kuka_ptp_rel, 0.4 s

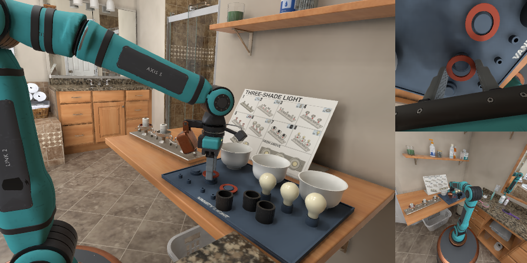R joints -2 -10 122 0 68 -150, 532 19 842, 0 0 -100, -47 -88 0, 50. Base. Camera 299 -630 1156, 26 93 -26, 96 -26 5

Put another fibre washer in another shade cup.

PTP_REL {A1 -7.31, A2 -1.84, A3 -2.67, A4 0.02, A5 4.52, A6 7.32}
GRIP(40.5)
